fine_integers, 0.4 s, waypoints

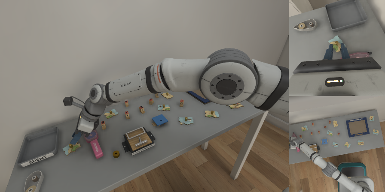R 544 720 50, 4 67 -75, 100 -6 0, 24. Camera 84 527 465, 83 -19 -53, -28 -96 -9
54431,71975,4977,-18559,-17488,-7064,2377

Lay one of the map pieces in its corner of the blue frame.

54494,74356,2173,-18549,-17505,-7059,2377
